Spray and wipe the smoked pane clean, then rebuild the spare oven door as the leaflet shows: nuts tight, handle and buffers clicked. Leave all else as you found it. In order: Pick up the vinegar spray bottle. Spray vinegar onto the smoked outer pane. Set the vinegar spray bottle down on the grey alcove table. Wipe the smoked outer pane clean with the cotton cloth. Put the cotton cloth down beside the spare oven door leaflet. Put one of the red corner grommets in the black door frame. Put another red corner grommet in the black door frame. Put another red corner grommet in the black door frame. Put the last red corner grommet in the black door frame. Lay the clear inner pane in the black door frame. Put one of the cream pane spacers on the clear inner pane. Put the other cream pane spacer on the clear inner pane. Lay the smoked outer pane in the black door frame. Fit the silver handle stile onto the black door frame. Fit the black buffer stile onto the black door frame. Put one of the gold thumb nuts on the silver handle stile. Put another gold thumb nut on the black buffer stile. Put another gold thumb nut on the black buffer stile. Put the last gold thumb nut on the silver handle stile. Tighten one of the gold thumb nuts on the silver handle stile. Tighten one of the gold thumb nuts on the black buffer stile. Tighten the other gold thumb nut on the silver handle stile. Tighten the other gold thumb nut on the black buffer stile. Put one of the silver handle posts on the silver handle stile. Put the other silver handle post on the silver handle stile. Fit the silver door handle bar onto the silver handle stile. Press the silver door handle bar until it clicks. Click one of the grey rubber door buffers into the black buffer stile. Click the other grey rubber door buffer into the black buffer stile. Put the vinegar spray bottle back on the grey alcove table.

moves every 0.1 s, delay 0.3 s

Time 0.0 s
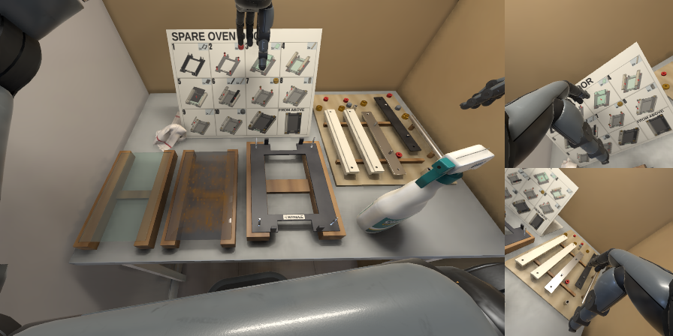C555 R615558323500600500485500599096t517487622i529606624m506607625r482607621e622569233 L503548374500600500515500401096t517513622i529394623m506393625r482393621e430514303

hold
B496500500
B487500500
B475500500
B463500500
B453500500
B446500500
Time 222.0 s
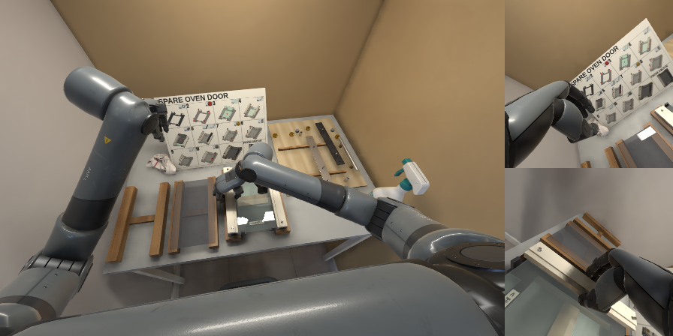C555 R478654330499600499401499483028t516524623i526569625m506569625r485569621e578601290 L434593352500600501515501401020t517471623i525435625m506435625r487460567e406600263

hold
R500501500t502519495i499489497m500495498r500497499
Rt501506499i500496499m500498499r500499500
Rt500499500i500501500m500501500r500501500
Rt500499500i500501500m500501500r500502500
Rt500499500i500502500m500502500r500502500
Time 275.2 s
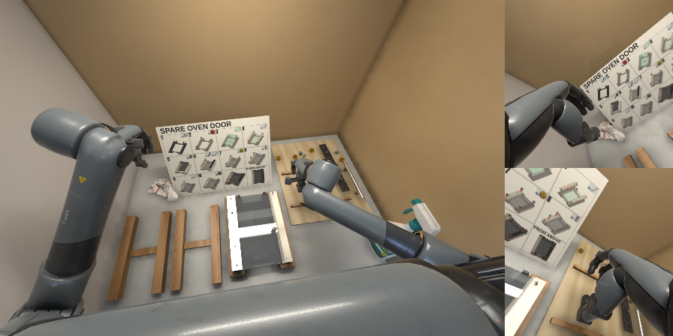C555 R546651351497600498515502599026t517517608i527576609m506544575r487540567e604597260 L424602337500600501515501401035t517479623i526428625m506427625r487460566e407607244

R554501537501541498500
R552503537501541498500
R549508535500541499500e473499542
R542513529499537499500e474494542
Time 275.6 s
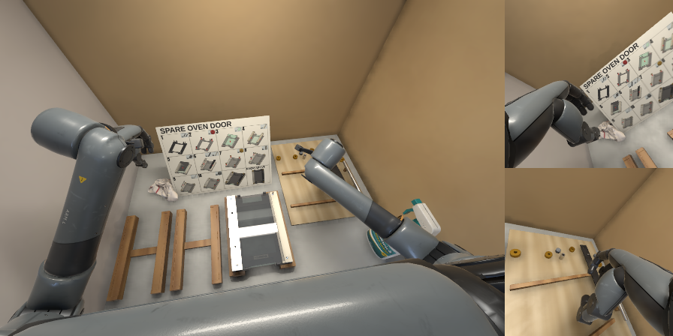C555 R570651368498600500570502572026t517517608i527576609m506544575r487540567e595603269 L424602337500600501515501401035t517479623i526428625m506427625r487460566e407607244

R530515521500528499500
R518513512500518499500
R508507504500509499500
hold
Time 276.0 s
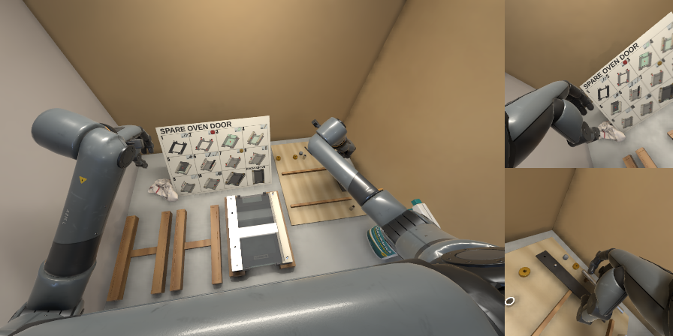C555 R588656381498600500596502527026t517517608i527576609m506544575r487540567e584601285 L424602337500600501515501401035t517479623i526428625m506427625r487460566e407607243

hold
hold
hold
hold
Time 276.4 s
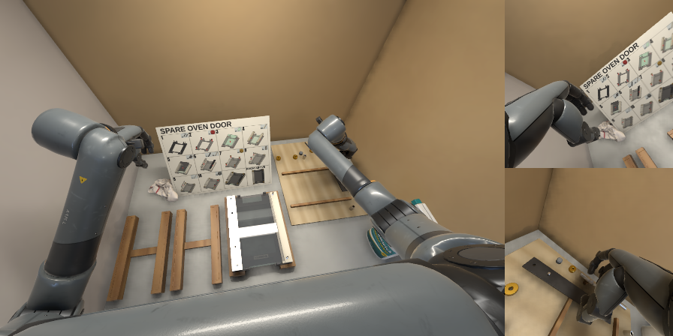C555 R590657382499600500598501519026t517517608i527576609m506544575r487540567e582601288 L424602337500600501515501401035t517479623i526428625m506427625r487460566e407607243

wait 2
Rt500497505i500505507m500501508
Rt499488513i501516514m500507527
Rt499476514i502526513m500533545
Rt500475509m500557540
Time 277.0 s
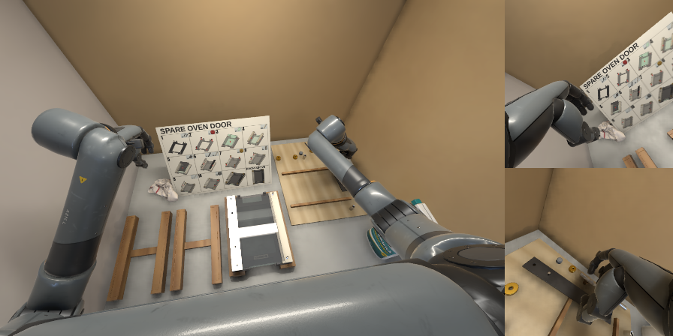C555 R590658382499600500598501519026t517517608i527576610m506544575r487540567e582601288 L424602337500600501515501401035t517479623i526428625m506427625r487460566e407607243

Rm500548523
Ri500505499m500534504
Rt500497499m500515499
hold
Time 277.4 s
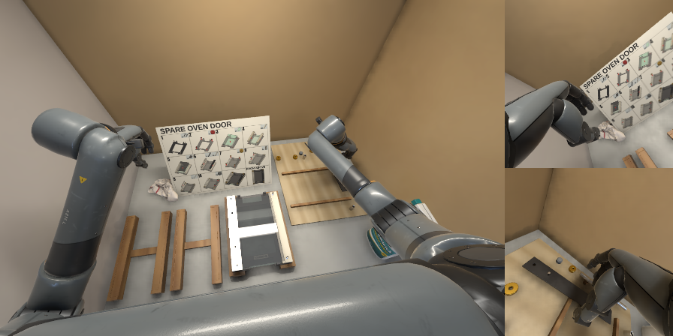C555 R590658382499600500598501519084t517492623i529602624m506584624r487540567e582601288 L424602337500600501515501401035t517479623i526428625m506427625r487460566e407607243

hold
Rt500499500
Rt500509502i499492501m500496500
Rt500515502i499487501m500491500
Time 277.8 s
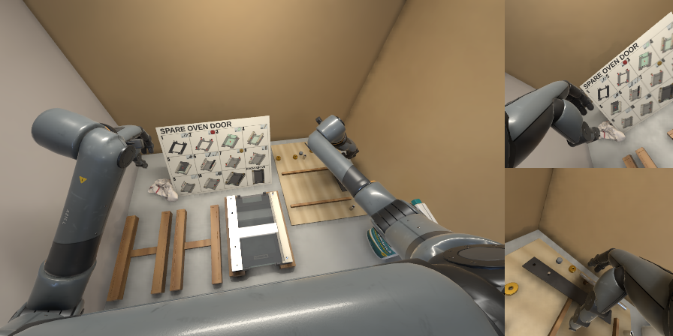C555 R590658382499600500598501519096t517488622i529606623m506607625r487540567e582601288 L424602337500600501515501401035t517479623i526428625m506427625r487460566e407607243

Rt500517501i499485501m500488500
Rt500512500i499488500m500488500
Rt500510500i499488500m500488500
Rt500512500i499488500m500488500
Rt500515500i499488500m500488500
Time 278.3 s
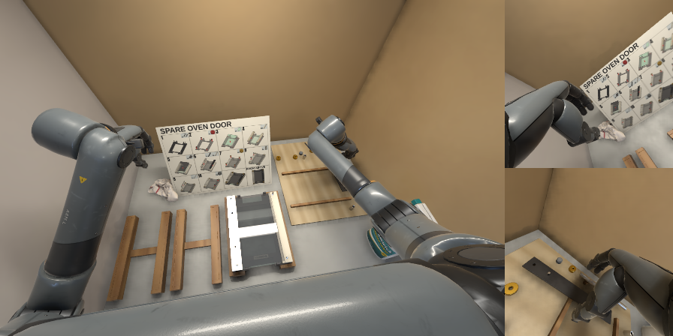C555 R590658382499600500598501519074t517503624i528592625m506597624r487540567e582601288 L424602337500600501515501401035t517479623i526428625m506427625r487460566e407607243

Rt500512500i499488500m500488500
Rt500509500i499488500m500488500
Rt500508500i499488500m500488500
Rt500509500i499488500m500488500
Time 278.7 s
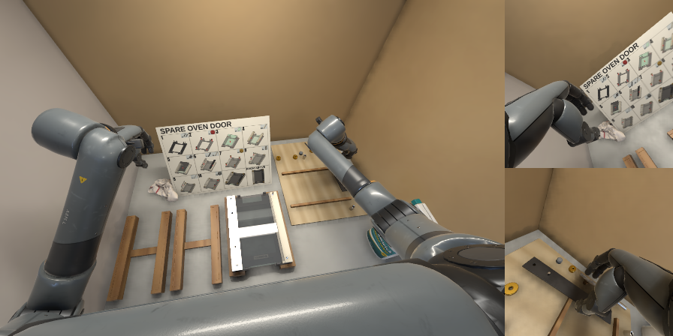C555 R590658382499600500598501519045t517518624i526577625m506582625r487540567e582601288 L424602337500600501515501401035t517479623i526428625m506427625r487460566e407607243

Rt500510500i499494500m500488500
Rt500510500i499494500m500489500
Rt500505498i500495499m500497499
Rt501516495i499489497m500493497r500500498
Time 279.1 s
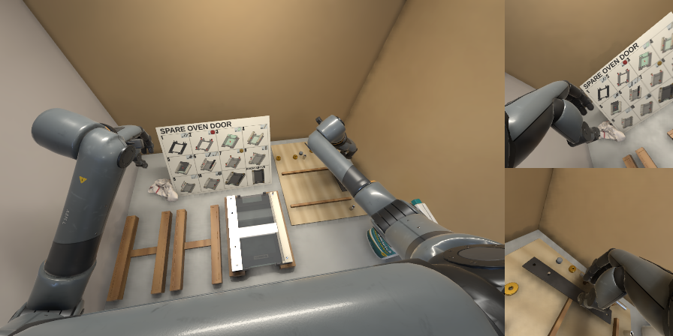C555 R590658382499600500598501519020t517528624i525562625m506567625r487540567e582601288 L424602337500600501515501401035t517479623i526428625m506427625r487460566e407607243

Rt500503499i500498499m500498499r500499500
Rt501510497i500496498m500494498r500500498
Rt502515494i499493497m500492497r500500497
Rt500497501i500502501m500502501r500500501
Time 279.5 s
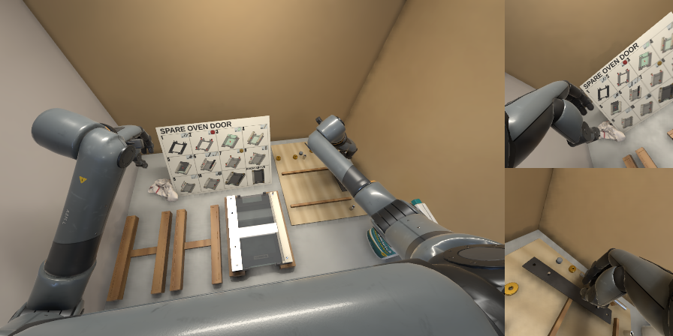C555 R590658382499600500598501519000t517541621i524554623m506558623r487540566e582601288 L424602337500600501515501401035t517479623i526428625m506427625r487460566e407607243

Rt501502500i500498500m500500501r500501500
R500501500t500492503i500503501m500504503r500500503
R500508500
R500515500
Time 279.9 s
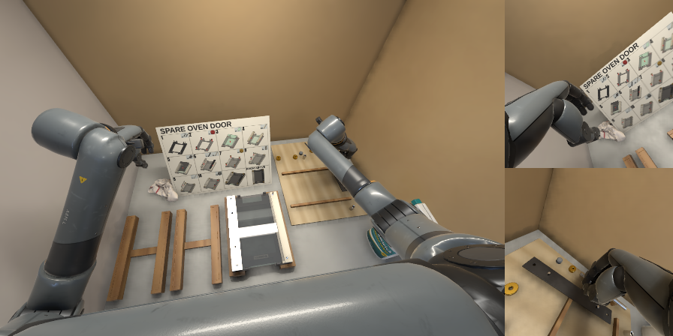C555 R590658382499600500598501519000t517543621i524555624m506555622r487540565e582601288 L424602337500600501515501401035t517479623i526428625m506427625r487460566e407607243

R500519500
R500520500
R500518499
R500515499501500499500
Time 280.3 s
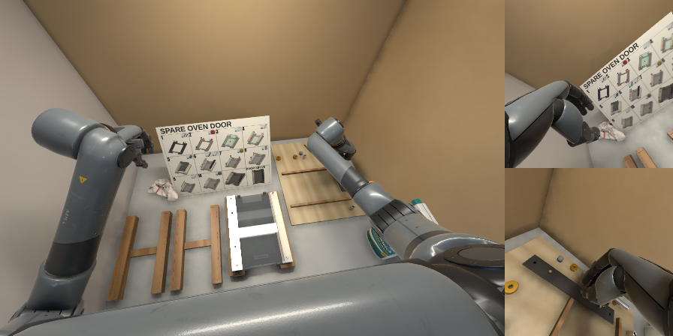C555 R590662382499600500598501519004t517537623i524558624m506557625r487540567e580601289 L424602337500600501515501401035t517479623i526428625m506427625r487460566e407607243

R500512500
R500509500
hold
hold
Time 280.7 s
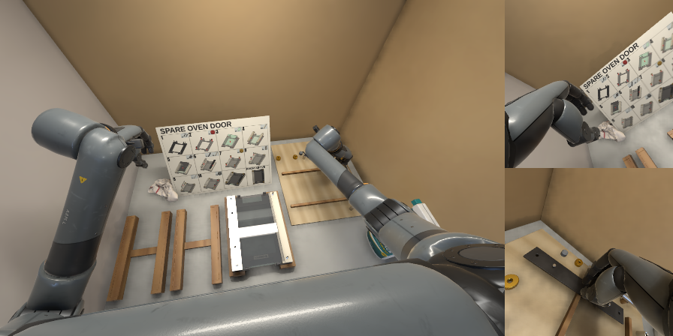C555 R590670382500600500598500519004t517536623i524558624m506557625r487540567e578602289 L424602337500600501515501401035t517479623i526428625m506427625r487460566e407607243

hold
hold
R500501499
hold
R500501500
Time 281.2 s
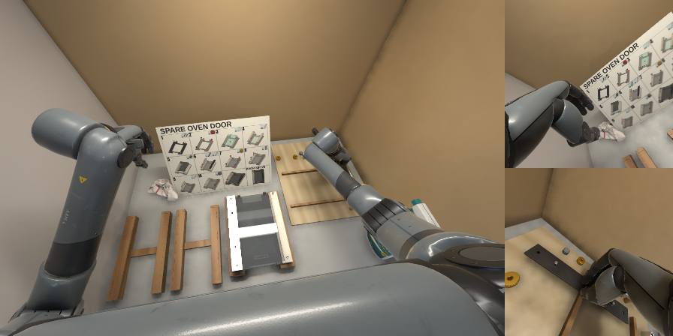C555 R590671382500600501598500519004t517536623i524558624m506557625r487540567e577602289 L424602337500600501515501401035t517479623i526428625m506427625r487460566e407607243

R500501500
R500502500
R500502500
R497502499
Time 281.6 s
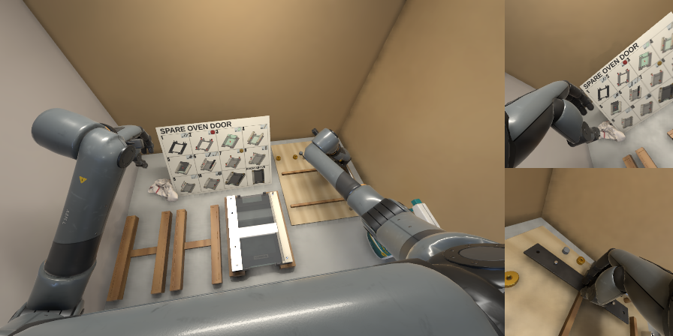C555 R590672382500600500598500519004t517536623i524558624m506557625r487540567e577602289 L424602337500600501515501401035t517479623i526428625m506427625r487460566e407607243

R494502499m500501500
R491502498
R490502498
R490502498
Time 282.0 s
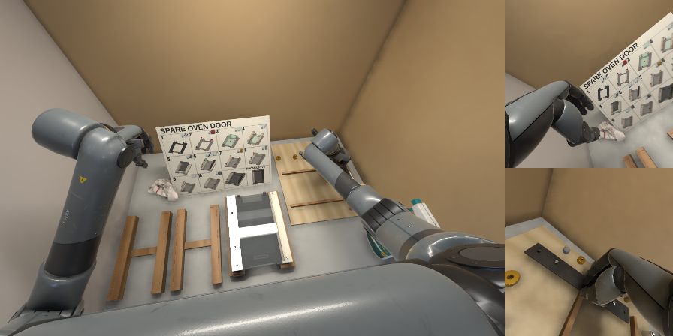C555 R589672382500600501598500519004t517536623i524558624m506557624r487540567e577602290 L424602337500600501515501401035t517479623i526428625m506427625r487460566e407607244

R490502497
R490502497
R491502498
R493500499
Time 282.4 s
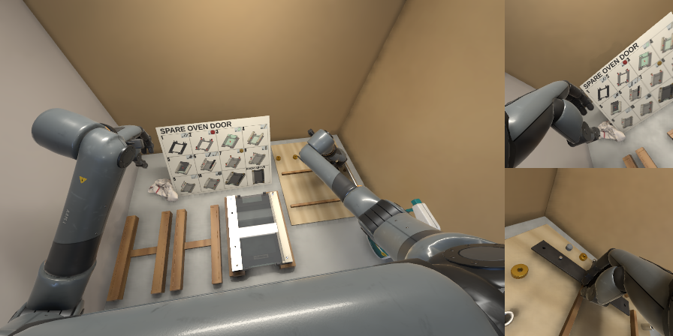C555 R584672381500600501598500519005t517536624i524558624m506558624r487540567e575603289 L424602337500600501515501401035t517479623i526428625m506427625r487460566e407607243

R497500499
hold
hold
hold
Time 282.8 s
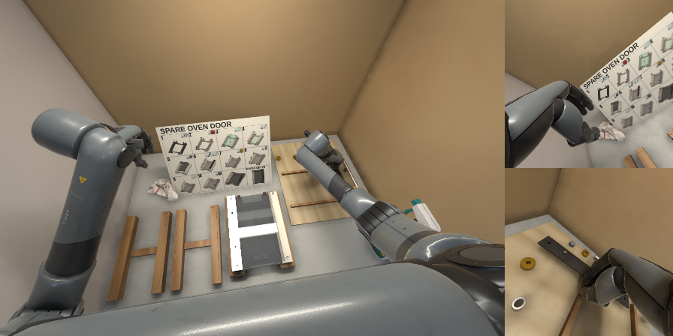C555 R582673381500600501598500519005t517536624i524558624m506558624r487540567e574604288 L424602337500600501515501401035t517479623i526428625m506427625r487460566e407607243

R500500500
hold
R500493500500501500500
R502482500500503500500
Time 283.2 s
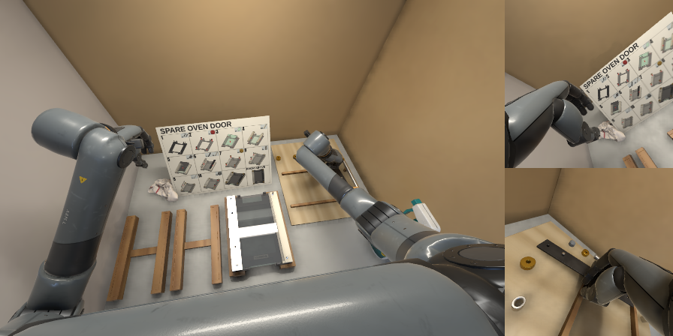C555 R582673380500600501598500519005t517536624i524558624m506558624r487540567e574604288 L424602337500600501515501401035t517479623i526428625m506427625r487460566e407607243

R505477501499508500500
R507476502499513500500
R505483502500512501500
R502493501
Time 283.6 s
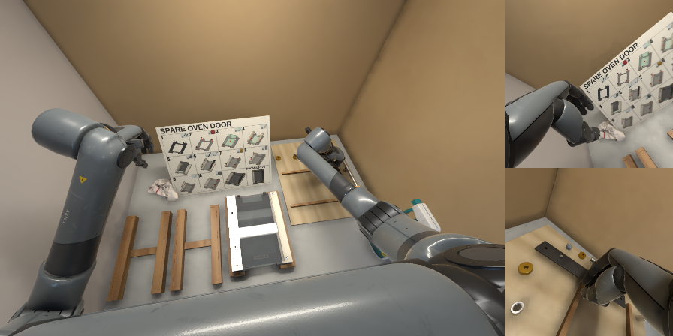C555 R583666381500600500599500513005t517536624i524558624m506558624r487540567e575603289 L424602337500600501515501401035t517479623i526428625m506427625r487460566e407607243

R501499500
hold
hold
hold
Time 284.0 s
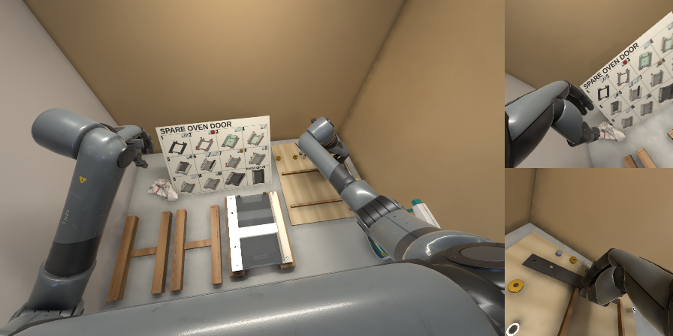C555 R584662381499600500600501502005t517536624i524558624m506558624r487540567e574602291 L424602337500600501515501401035t517479623i526428625m506427625r487460566e407607243

hold
hold
hold
hold
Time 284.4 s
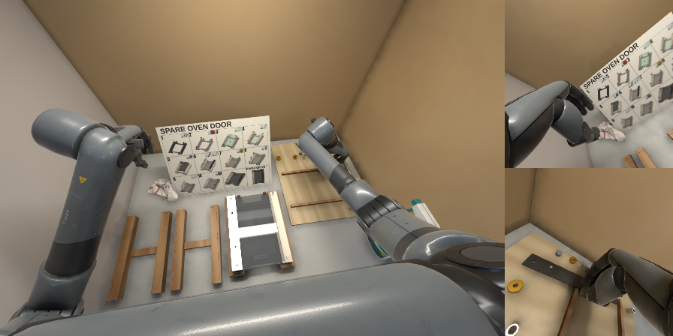C555 R584662381499600500600501502005t517536624i524558624m506558624r487540567e574602291 L424602337500600501515501401035t517479623i526428625m506427625r487460566e407607243

hold
hold
hold
hold
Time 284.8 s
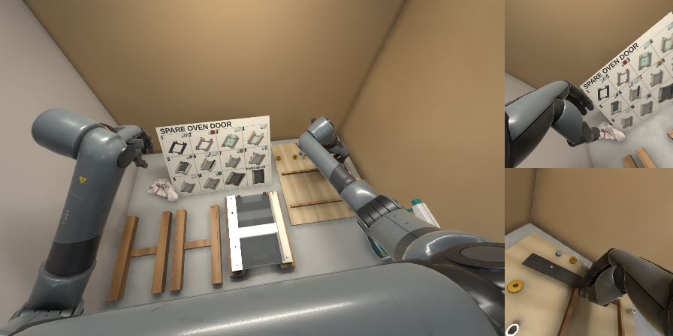C555 R584662381499600500600501502005t517536624i524558624m506558624r487540567e574602291 L424602337500600501515501401035t517479623i526428625m506427625r487460566e407607243

R505503508500496499500t500497500i500502500m500502500
R510507516500491499500t500492500i501508500m500508500
R513512522500488500500t500486500i501513500m500513500
R513516522500488500500t500483500i502516500m500516500
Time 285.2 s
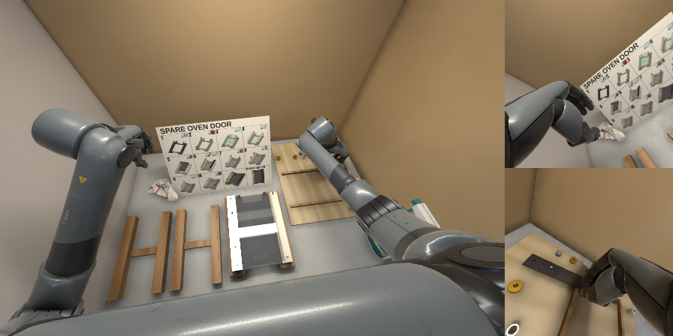C555 R585663383500600500600500505006t517536624i524558624m506558624r487540567e574601292 L424602337500600501515501401035t517479623i526428625m506427625r487460566e407607243

R509518515500492500500
R503518506t500493500
R500516501
R500512499m500501500
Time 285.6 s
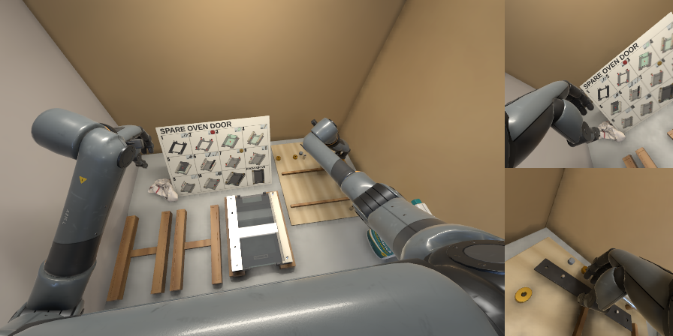C555 R590669391500600499598500520038t517519624i526574624m506574624r487540567e571597298 L424602337500600501515501401035t517479623i526428625m506427625r487460566e407607243

R500507499
hold
hold
hold
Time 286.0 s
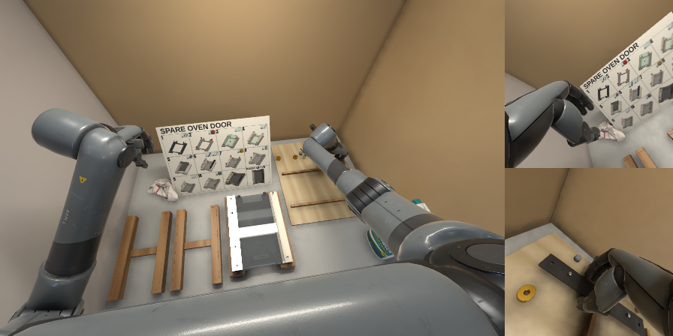C555 R590675391500600500598500521043t517517624i526576624m506576624r487540567e568596300 L424602337500600501515501401035t517479623i526428625m506427625r487460566e407607243

Rt500503500i500498500m500497500
Rt500506500i500496500m500495500
hold
Rt500505500i500496500m500495500
Rt500504500i500496500m500495500
Rt500504500i500496500m500495500
